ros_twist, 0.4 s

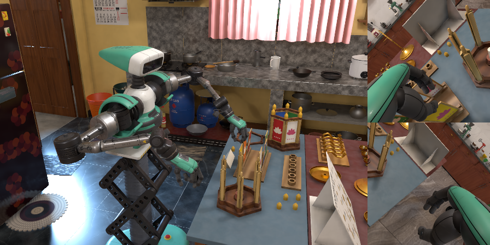R 397 -400 331, 0 0 -100, 96 26 0, 34, tips 15 22 124, 24 71 125, 6 71 125, -10 40 66, -21 39 60. L 491 199 234, 6 0 -100, -97 22 -6, 20, tips 15 -30 124, 24 -65 125, 6 -65 125, -10 -41 66, -22 -39 59. Base. Camera 713 -1379 1031, -29 87 -40, 95 31 -2

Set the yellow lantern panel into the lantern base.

right_twist: {linear: {x: 0.000, y: 0.000, z: 0.000}, angular: {x: 0.00, y: 0.00, z: 0.00}}
right_gripper: {position: 0.035}
right_thumb: {thumb_x: 0.000, thumb_y: 0.000, thumb_z: 0.000}
right_index: {index_x: 0.000, index_y: 0.000, index_z: 0.000}
right_middle: {middle_x: 0.000, middle_y: 0.000, middle_z: 0.000}
right_ring: {ring_x: 0.000, ring_y: 0.000, ring_z: 0.000}
right_little: {little_x: 0.000, little_y: 0.000, little_z: 0.000}
left_twist: {linear: {x: 0.017, y: 0.077, z: -0.078}, angular: {x: -0.02, y: 0.03, z: 0.22}}
left_gripper: {position: 0.024}
left_thumb: {thumb_x: 0.000, thumb_y: 0.004, thumb_z: 0.000}
left_index: {index_x: 0.000, index_y: -0.002, index_z: 0.000}
left_middle: {middle_x: 0.000, middle_y: -0.004, middle_z: 0.000}
left_ring: {ring_x: 0.000, ring_y: 0.000, ring_z: 0.000}
left_little: {little_x: 0.000, little_y: 0.000, little_z: 0.000}
cmd_vel: {linear: {x: 0.000, y: 0.000}, angular: {z: 0.000}}
